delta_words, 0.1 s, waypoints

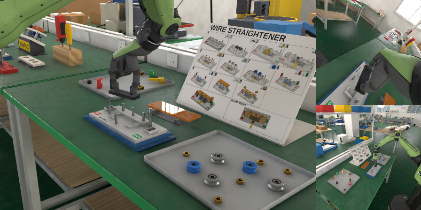R -91 292 920, -7 100 -3, -82 -4 58, 34, tips 15 13 125, 15 81 126, 6 45 63, -10 42 56. Base. Camera 423, 0 35 94, 100 -1 0

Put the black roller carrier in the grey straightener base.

R left 1 down 47 away 3 cw 9 tipright 2 close 15t501514499i501486499m500500500r500500500 B499500500
